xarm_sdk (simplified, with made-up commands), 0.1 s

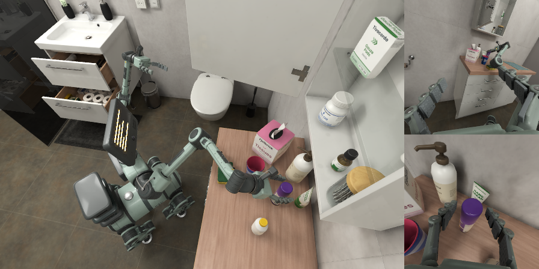R 499 -615 1092, 71 -41 -56, -50 -87 0, 71. L 453 253 1143, 34 -94 -7, -83 -34 44, 116. Camera 109 -668 1860, 31 48 -82, 81 -59 -4
right.set_servo_cartesian([499.2, -614.8, 1091.7, 179.6, -55.7, -29.7])
right.set_gripper_position(522)
left.set_servo_cartesian([453.2, 252.5, 1142.8, 99.1, -63.8, 11.8])
left.set_gripper_position(850)

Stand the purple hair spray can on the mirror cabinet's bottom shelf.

right.set_servo_cartesian([499.0, -615.4, 1073.4, 180.2, -59.5, -30.2])
left.set_servo_cartesian([453.3, 252.5, 1142.6, 99.1, -63.8, 11.8])
